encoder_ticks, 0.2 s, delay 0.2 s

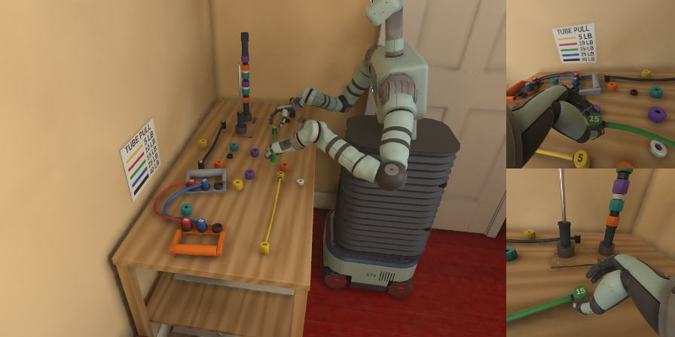R joints 29 23 -31 118 25 -94 121, 524 -82 48, 34 52 -79, 84 -55 0, 42, tips 13 12 105, 18 66 105, 4 67 105. L joints 10 60 -5 129 52 -70 109, 491 292 101, 33 -52 -79, -84 -54 -1, 18, tips 11 -22 104, 17 -52 105, 3 -54 105. Torso joints 180. Base. Camera 366 1415 773, 15 -82 -55, -98 -17 -1
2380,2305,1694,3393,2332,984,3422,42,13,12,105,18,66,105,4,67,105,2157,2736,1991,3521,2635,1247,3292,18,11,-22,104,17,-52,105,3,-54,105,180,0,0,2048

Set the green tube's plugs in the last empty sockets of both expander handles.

2381,2295,1672,3351,2294,1028,3423,42,13,12,105,18,66,105,3,67,105,2157,2736,1991,3521,2635,1247,3292,3,13,-42,98,17,-38,100,4,-48,102,180,0,0,2048
